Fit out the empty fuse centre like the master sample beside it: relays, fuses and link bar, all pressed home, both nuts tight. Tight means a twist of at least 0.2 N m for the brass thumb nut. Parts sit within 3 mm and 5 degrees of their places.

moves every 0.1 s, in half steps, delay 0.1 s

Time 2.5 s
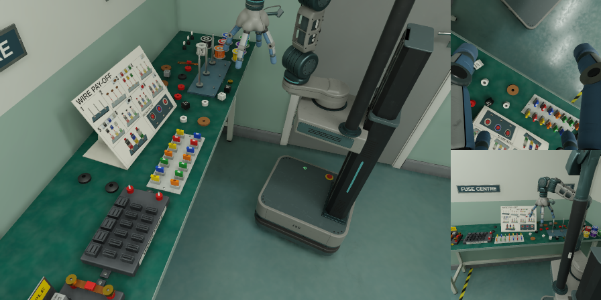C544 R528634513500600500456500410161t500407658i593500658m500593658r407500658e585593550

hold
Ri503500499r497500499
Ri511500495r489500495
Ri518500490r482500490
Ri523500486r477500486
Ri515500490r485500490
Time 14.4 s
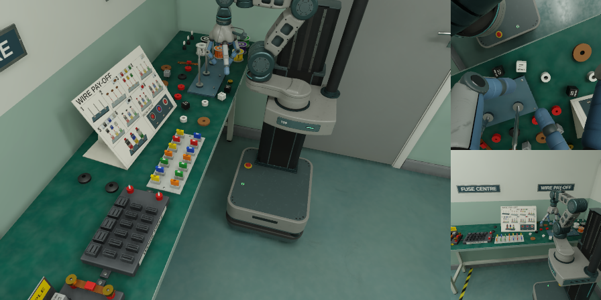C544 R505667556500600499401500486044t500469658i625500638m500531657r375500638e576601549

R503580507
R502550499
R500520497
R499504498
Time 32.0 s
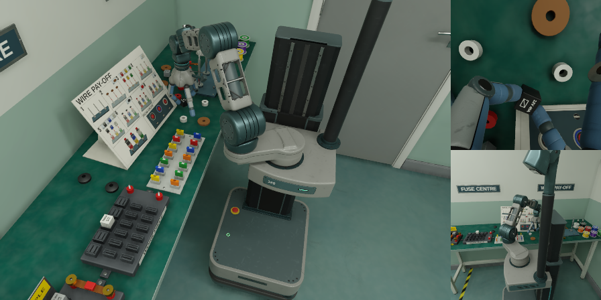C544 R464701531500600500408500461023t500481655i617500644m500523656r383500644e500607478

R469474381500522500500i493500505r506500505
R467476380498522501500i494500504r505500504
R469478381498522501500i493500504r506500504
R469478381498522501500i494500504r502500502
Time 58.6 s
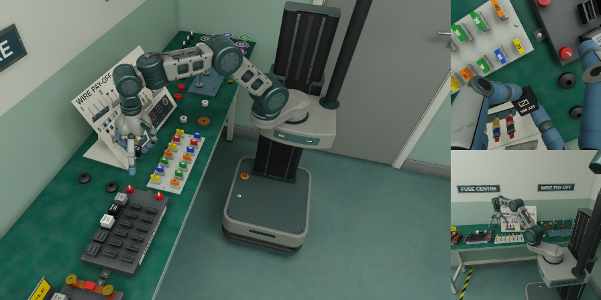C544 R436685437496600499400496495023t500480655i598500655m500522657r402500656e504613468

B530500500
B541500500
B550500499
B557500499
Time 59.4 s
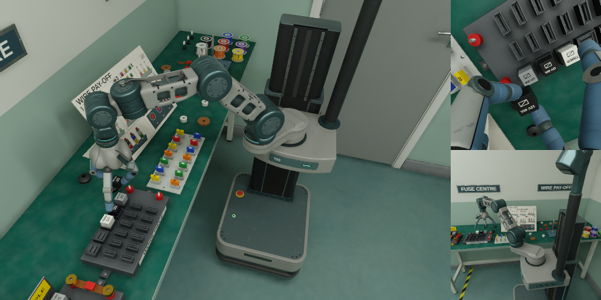C544 R426685400496600499400496495023t500480655i598500655m500522657r402500656e494614431

B555500500
Rt500522488i499500500m500459470 B547500500
B537500500
B526500500
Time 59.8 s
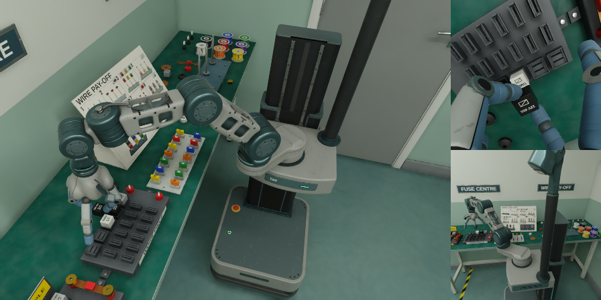C544 R420685376496600499400496495023t500480656i598500655m500522657r402500656e488614407

B514500500
hold
hold
hold
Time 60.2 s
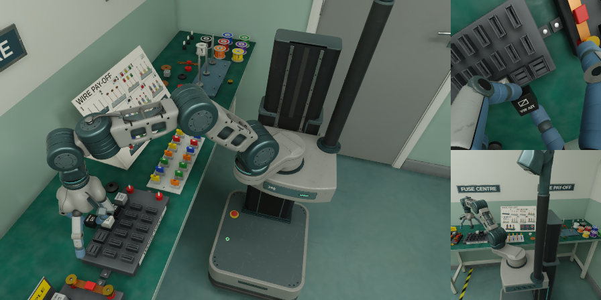C544 R419685369496600500400496496023t500479656i597500656m500521657r402500656e486614400

hold
R503522500
R506542501
R506546501
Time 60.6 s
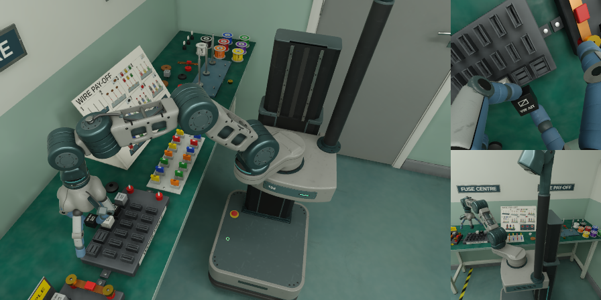C544 R419686369496600499400496496023t500479656i597500656m500521657r402500656e487614400

R504538502
R503524500
R502512499
hold
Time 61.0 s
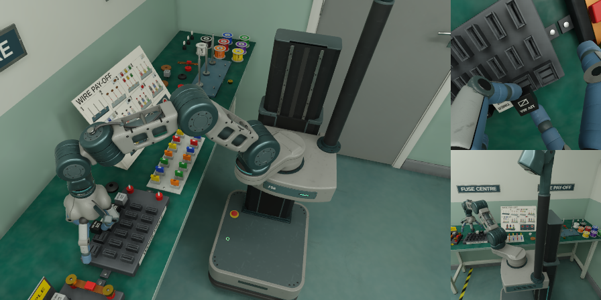C544 R420694369496600499400496495023t500479656i597500656m500521657r402500656e486614400

hold
hold
R501504502502498499500t500527484m500455462
R501512502503498497500t500528483m500454461
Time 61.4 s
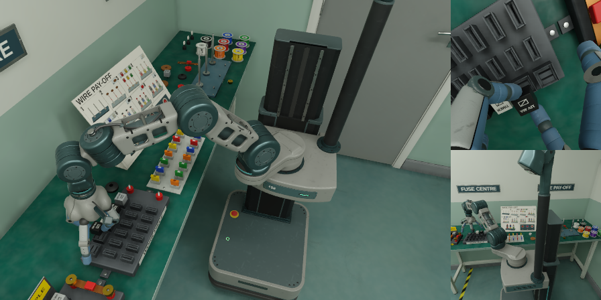C544 R420695369496600499400496495023t500479656i597500656m500521657r402500656e486614400

R500518500m500454460
R502520499
R502524499
R500528500
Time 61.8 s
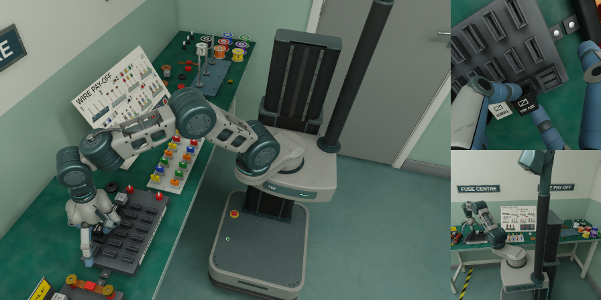C544 R420699369497600501400497495023t500479656i597500656m500521656r402500656e485616399

R500530500
R501534502
R500530500t500530480m500456465
R500528500502500499500
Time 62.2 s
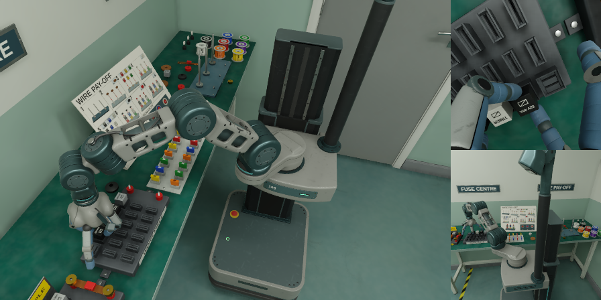C544 R420702369496600500400496495022t500479656i597500656m500520656r402500656e485616398

hold
hold
R500510500t500523487m500464476
R500500500t500508497m500487494
R500496500t500499500m500501500
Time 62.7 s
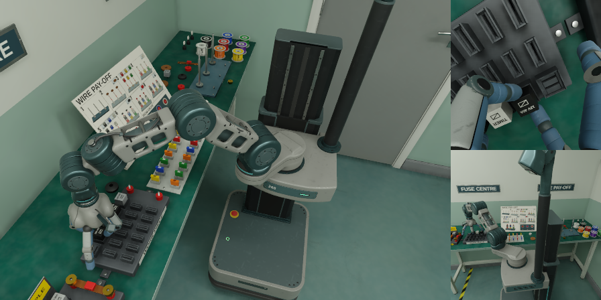C544 R420702369496600501400496495023t500479655i597500656m500521656r402500656e485617398

Rt500497500m500503500
Rt500497499m500503499
R501494502t500501499m500499499
R503468503t500497500i505500498m500504500r495500498
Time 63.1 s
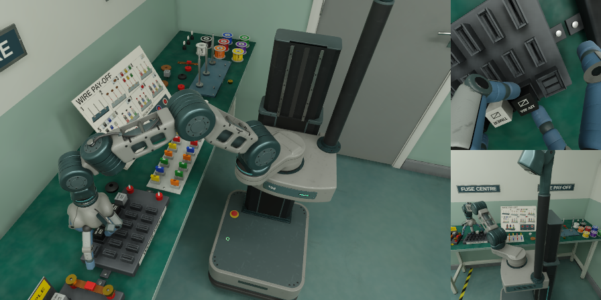C544 R420702369497600501400497495029t500476655i597500656m500524657r402500656e485616398

R511440507
R528430516t500497501i507500497r493500496
R543440524t500497501i513500493m500503500r487500492
R547472526t500497502i515500491m500503501r486500491
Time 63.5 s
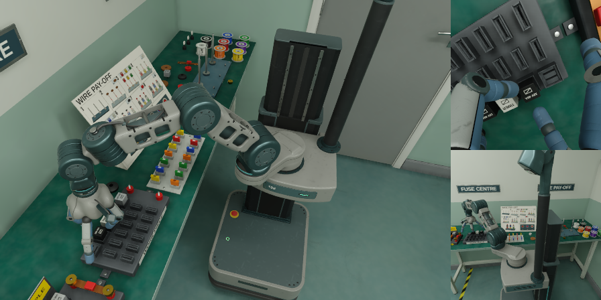C544 R423692371496600501400496495035t500474655i601500654m500528657r398500654e489612400

R542502523t500497502i514500490r486500490
R526512513i512500490r488500491
R509504505t500499500i509500493
Rt500499500i506500495r495500495
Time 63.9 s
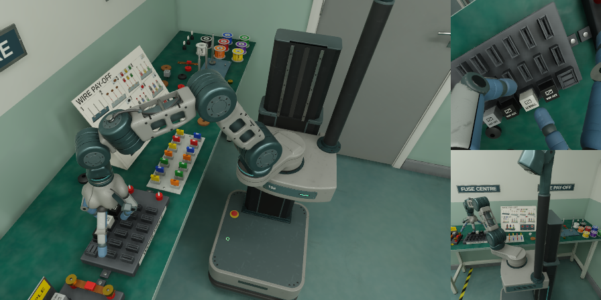C544 R431689375496600501400496495041t500470658i617500643m500530657r382500643e497605403

hold
Ri501500499
Rr499500499 B497500500
B490500500
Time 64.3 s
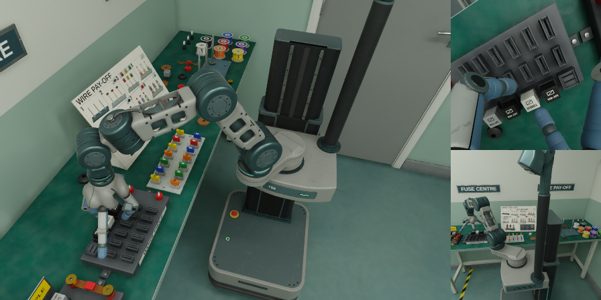C544 R431689376497600501400497495042t500469657i624500638m500530657r377500639e497605403

B479500500
B467500500
B457500500
B449500500
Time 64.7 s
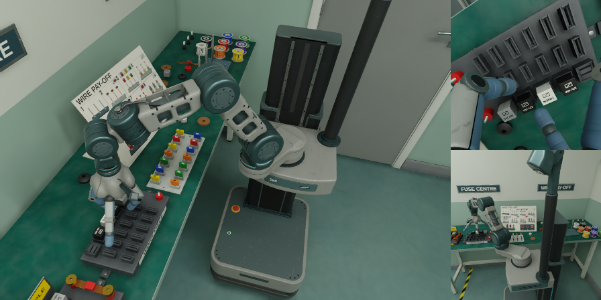C544 R434689386497600501400497495042t500469657i624500638m500530657r376500638e499605411

B442500500
B438500500
B435500500
B435500500
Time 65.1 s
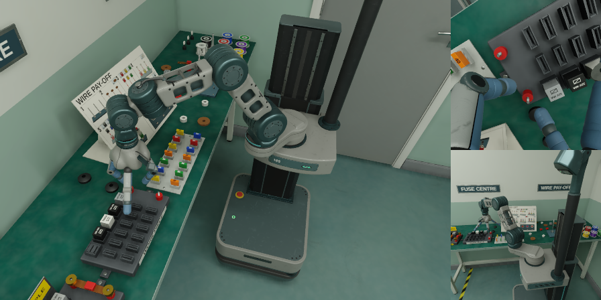C544 R440689411497600501400497495042t500469657i624500638m500530657r376500638e505605435

B437500500
B441500499
B446500499
B454500500
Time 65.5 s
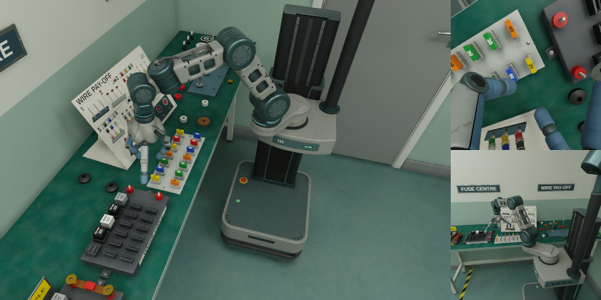C544 R446689438497600501400497495042t500469657i624500638m500530657r376500638e512605462

B463500500
B474500500
B485500500
hold
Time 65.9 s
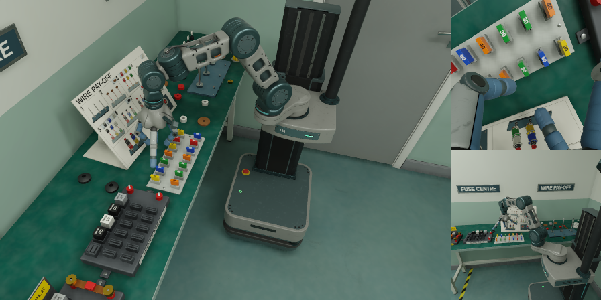C544 R450689452497600501400497495042t500469657i624500638m500530657r376500638e516605479

hold
hold
hold
R504488540500508500500
